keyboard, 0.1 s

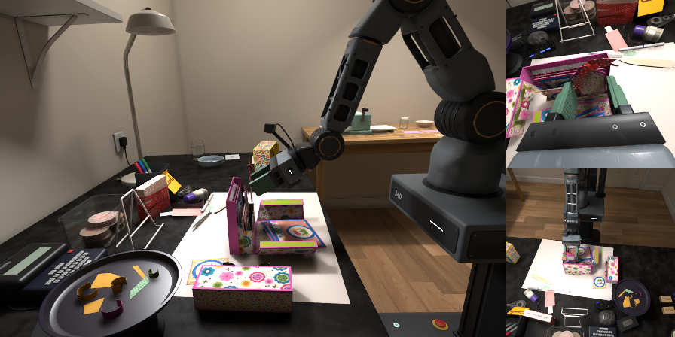R 2 230 647, -87 50 3, 3 0 100, 50. Camera 352, -1 28 96, 100 4 0

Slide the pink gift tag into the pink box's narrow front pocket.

> a1 f4 s1 x8
